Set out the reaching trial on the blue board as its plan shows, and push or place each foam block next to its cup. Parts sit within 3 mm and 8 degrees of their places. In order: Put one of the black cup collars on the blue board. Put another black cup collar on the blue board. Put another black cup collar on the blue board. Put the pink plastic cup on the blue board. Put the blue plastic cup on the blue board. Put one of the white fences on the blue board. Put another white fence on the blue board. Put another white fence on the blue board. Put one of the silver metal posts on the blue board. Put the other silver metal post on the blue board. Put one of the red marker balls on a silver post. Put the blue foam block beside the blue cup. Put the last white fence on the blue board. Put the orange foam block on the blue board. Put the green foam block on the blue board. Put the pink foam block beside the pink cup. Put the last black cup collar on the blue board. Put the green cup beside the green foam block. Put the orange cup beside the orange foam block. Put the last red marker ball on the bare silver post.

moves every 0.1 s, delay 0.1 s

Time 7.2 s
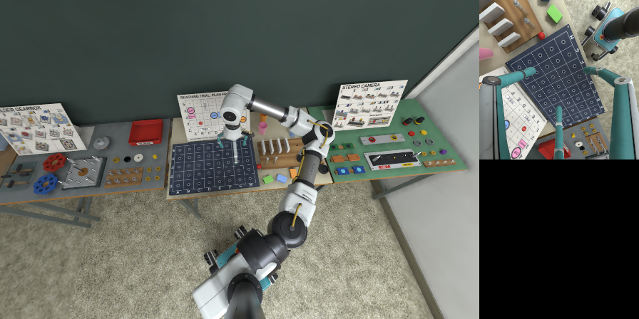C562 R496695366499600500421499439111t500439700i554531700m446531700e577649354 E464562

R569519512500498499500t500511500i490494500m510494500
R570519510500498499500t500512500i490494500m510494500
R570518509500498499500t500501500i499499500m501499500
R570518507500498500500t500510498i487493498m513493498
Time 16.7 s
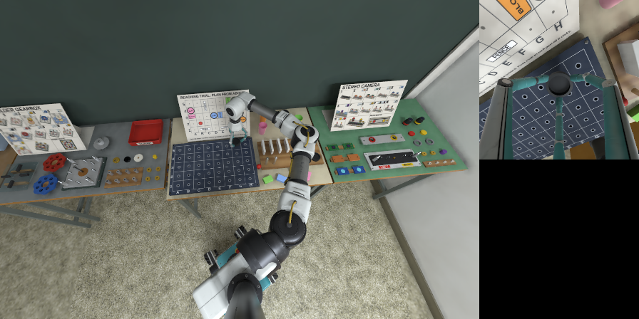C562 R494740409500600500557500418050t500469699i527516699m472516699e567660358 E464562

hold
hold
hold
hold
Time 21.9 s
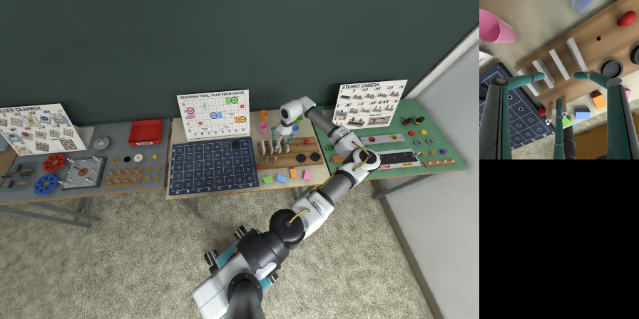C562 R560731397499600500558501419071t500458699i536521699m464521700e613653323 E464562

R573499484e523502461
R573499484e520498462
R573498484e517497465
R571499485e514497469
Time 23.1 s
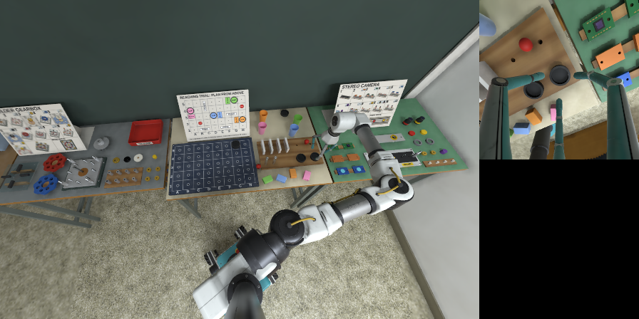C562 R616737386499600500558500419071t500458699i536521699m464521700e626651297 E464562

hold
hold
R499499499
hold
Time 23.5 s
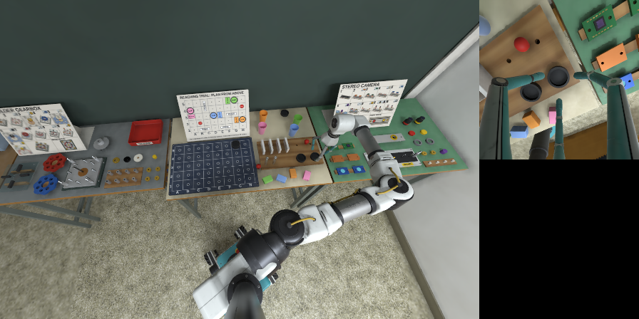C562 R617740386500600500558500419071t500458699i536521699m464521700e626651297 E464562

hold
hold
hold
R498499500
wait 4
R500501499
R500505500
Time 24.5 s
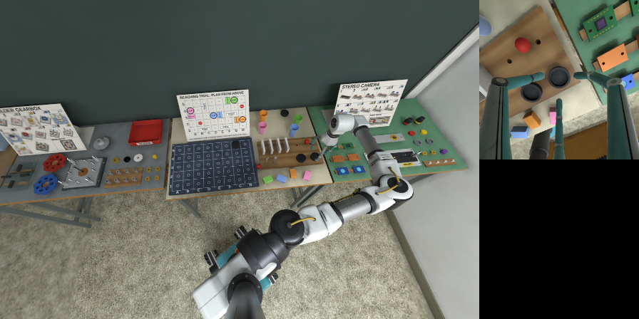C562 R616740386500600500558500419071t500458699i536521699m464521700e626651297 E464562

R500511501
R500516501
R500519501
R499518500
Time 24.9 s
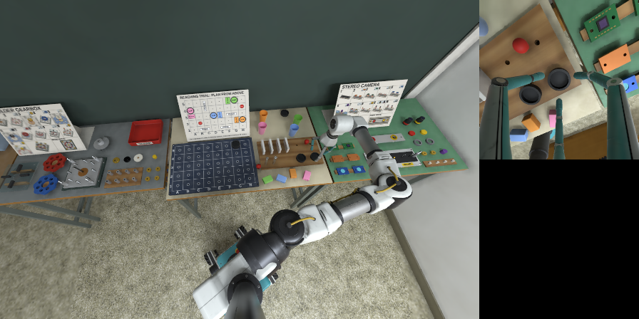C562 R617743386500600500558500419071t500458699i536521699m464521700e625652298 E464562

R499514499
R499509499500500500500
hold
R499502499
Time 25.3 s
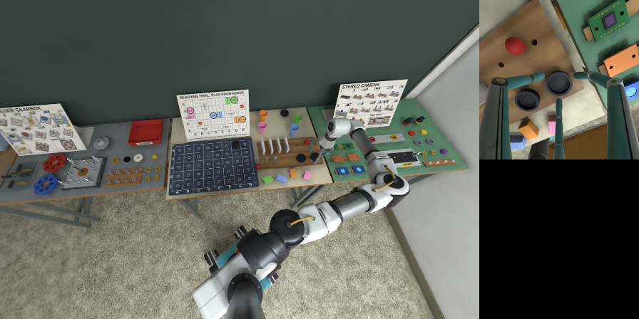C562 R617748387500600500558500419071t500458699i536521699m464521700e625652300 E464562

hold
hold
hold
Rt500502500i498499500m502498500
Rt500505500i496498500m504497500
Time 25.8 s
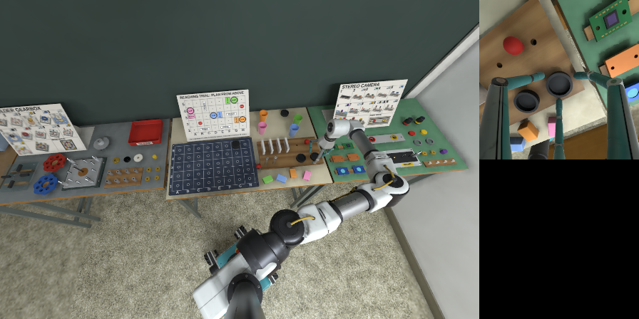C562 R617749387500600500558500419071t500458699i536521699m464521700e625652300 E464562

hold
Rt500505500i496498500m505498500
Rt500504500i496497500m505498500
Rt500504500i496497500m505498500
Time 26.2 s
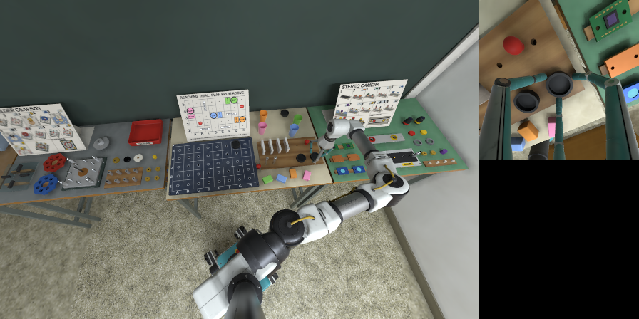C562 R617749387500600500558500419059t500464699i532519699m469518700e625652300 E464562

Rt500504500i496498500m504497500
Rt500502500m503498499
Rt500508498i488494497m511493497
Rt500514496i481489494m519489494
R500498499t500517496i478487494m522488494
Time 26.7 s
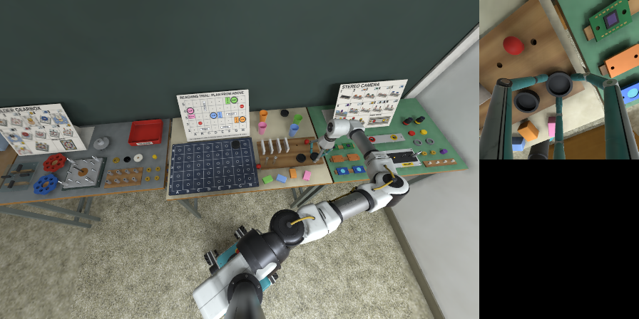C562 R617749387500600500558500419053t500467699i529517699m471516699e625652300 E464562

R500494499t500515497
R499489499i479487494
R499483498e500503501
R499477498m521490494
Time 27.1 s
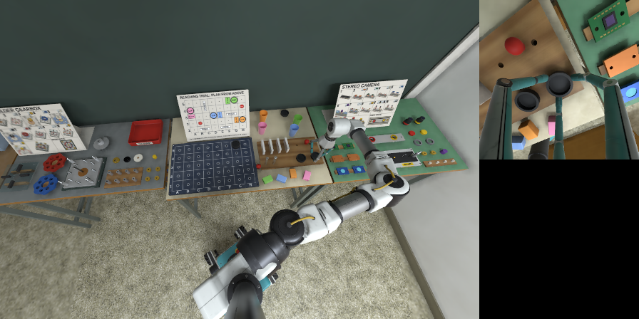C562 R617748387500600500558500419052t500468699i529517699m472515699e625652300 E464562

R497468498
R492459499500499500500
R479452499
R465450498500498500500e498497506
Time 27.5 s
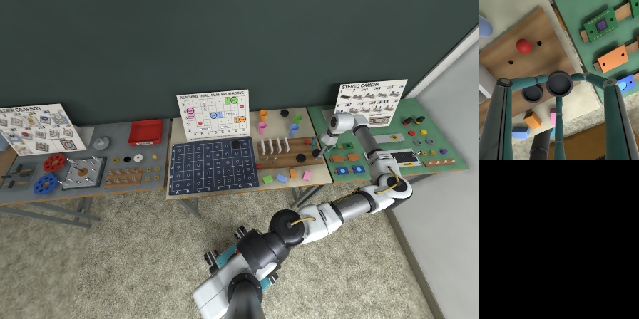C562 R615738387500600500559500419052t500468699i529517699m472516699e625651298 E464562

R449457498e496498511
R439466498500498500500e494502517
R431478498
R427486498499498500500
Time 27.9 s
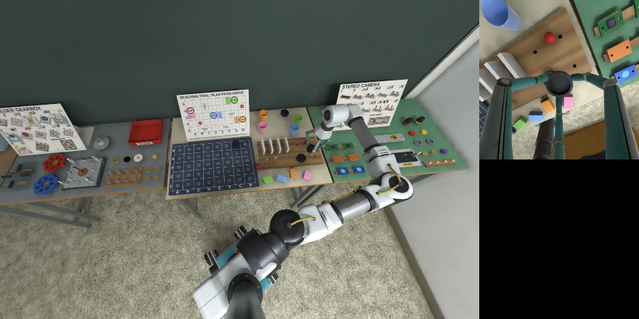C562 R600725387500600500560500420052t500468699i529517699m473516699e625650299 E464562

R426493497
R426497498499498500500i479487494m522491494
R426499498
R426499498
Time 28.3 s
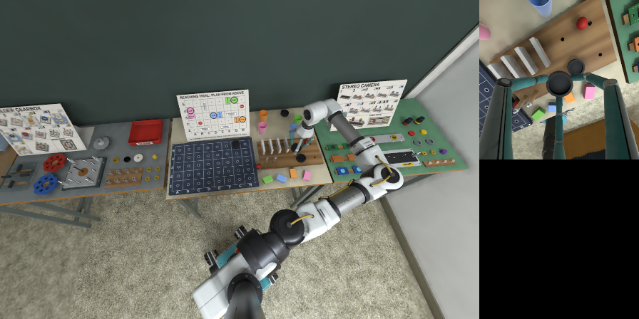C562 R577723387500600500562500421052t500468699i530517699m473516699e622651308 E464562

R426498498500499501500
R426498497500498501500
R426499497m520489495
R426498497500498501500
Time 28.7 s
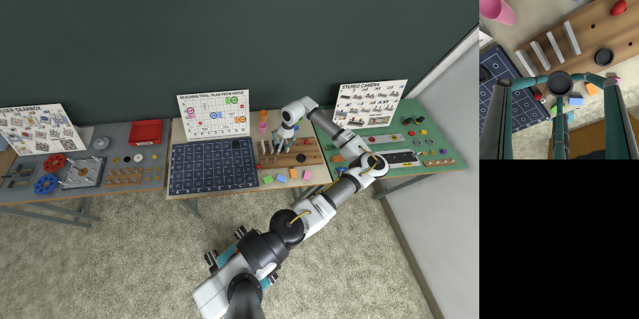C562 R553723386500600500563500422052t500468699i530516699m474517699e615652320 E464562

R425499497
R425498497500498501500
R425498497e458505542
R426498497501498500500
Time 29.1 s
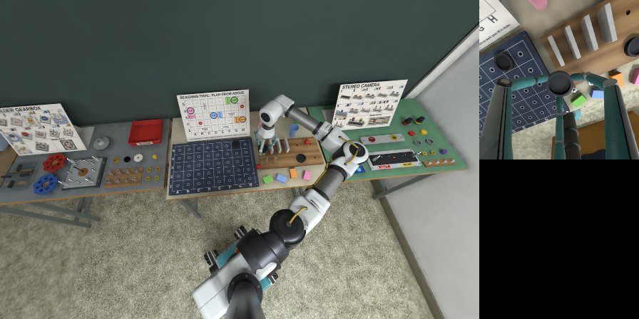C562 R529723386500600499564500423052t500468699i530516699m473517699e604654334 E464562

R426498498
R426498497501498500500
R426499497
R426499497
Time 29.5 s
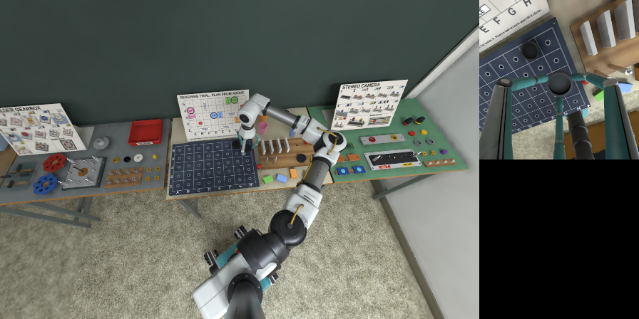C562 R506723386500600500566500425052t500468699i530516699m473517699e589655347 E464562

R426499497500498501500
R426498497
R426498497500498500500
R426498497i478488494m519489494e434499518
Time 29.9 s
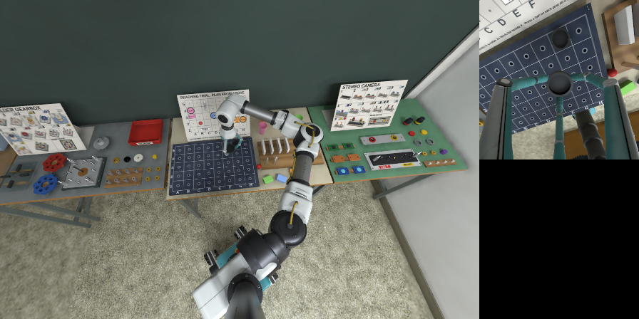C562 R482723385500600499567500426052t500468699i530516699m473517699e569657357 E464562

R426498497501498500500
R427499497
R427498497501498501500
R427499497
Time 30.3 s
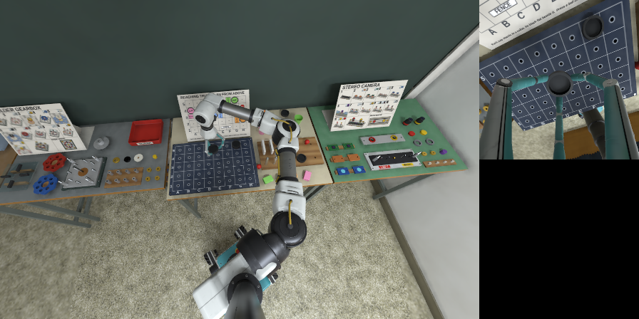C562 R459723385500600499568499427052t500468699i529517699m473516699e547656362 E464562

R426499498501498501500
R426501497
R427504497501498501500
R428509497
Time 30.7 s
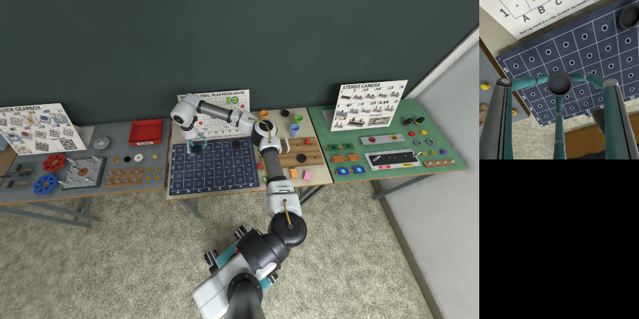C562 R436723385500600499570500428052t500468699i529517699m473516699e524656363 E464562

R432516497
R438524497501499500500
R451531497501498500500
R464535498i478487493m520490494
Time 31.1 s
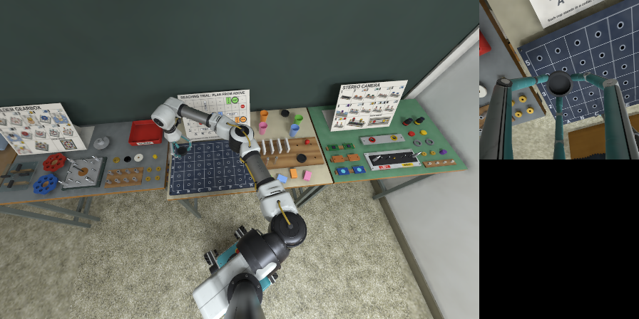C562 R414729385500600499571499429052t500468699i529517699m473516699e501657357 E464562

R478534499
R489531499
R495523499
R499516499
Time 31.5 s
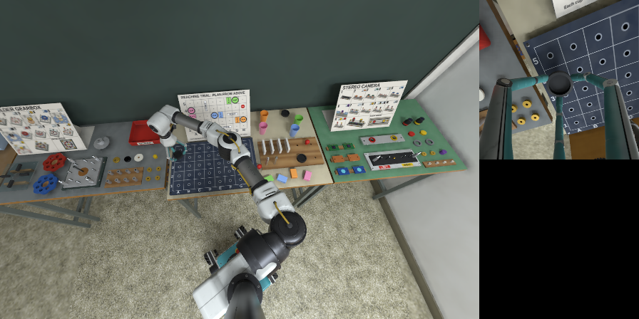C562 R407740385500600499571499430052t500468699i529517699m473516699e490662351 E464562

R500509498
hold
hold
hold
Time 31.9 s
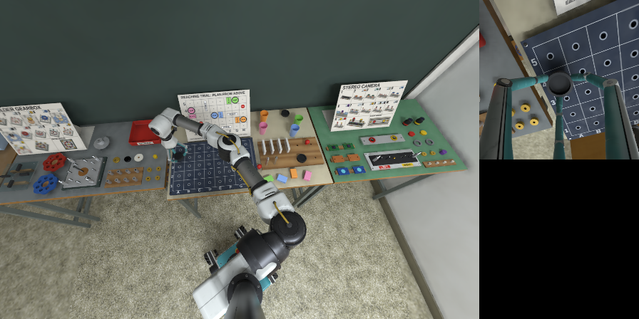C562 R407744385500600500571500430052t500468699i529517699m473516699e490665351 E464562

hold
hold
hold
R501498498
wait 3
R500499498
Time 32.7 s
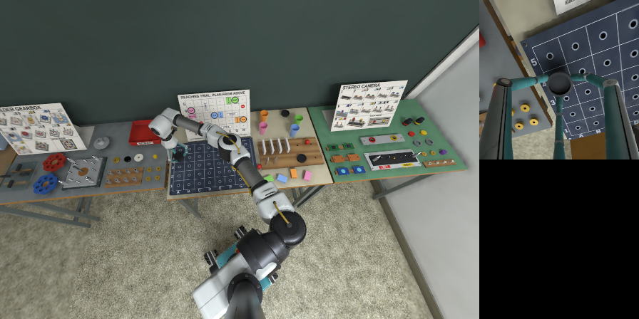C562 R407744385500600500571500430052t500468699i529517699m473516699e490665351 E464562

R500501499
R500502499t501515497i478486493m520491494
R500504499
R500504498
R500505498
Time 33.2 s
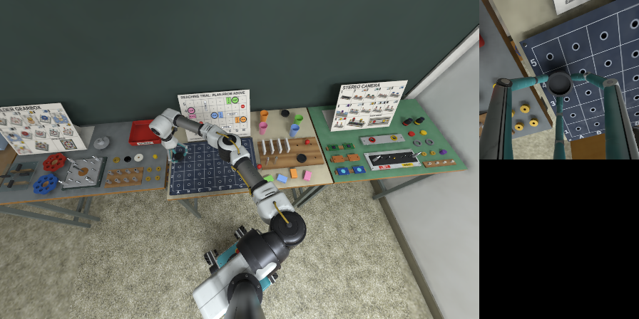C562 R407745385500600500571500430052t500468699i530516699m474517699e490665351 E464562

R501505498
R501505498
R501505498
R500505498
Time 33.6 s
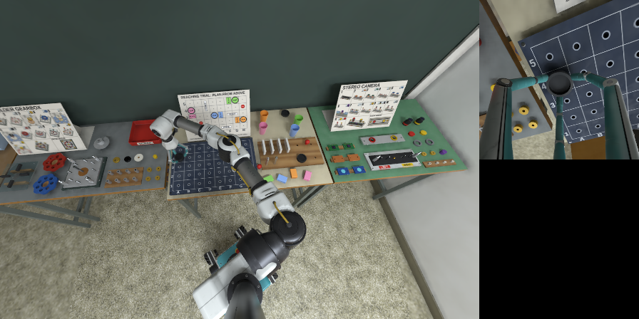C562 R407747385500600500571500430052t500468699i530516699m474517699e490666350 E464562

R500505498t501515497i477488493m518490495
R500504498
R500503499
hold
